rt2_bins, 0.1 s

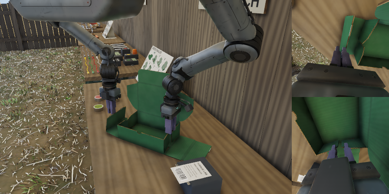R 340 -116 79, -2 0 -100, 100 -7 -2, 26. L 336 198 100, 0 0 -100, -7 -100 0, 8. Base. Camera -461 -436 611, 80 44 -40, 48 -88 -2

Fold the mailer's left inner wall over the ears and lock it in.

0 128 128 128 128 128 128 180 127 123 132 128 127 128 125 128 128 128
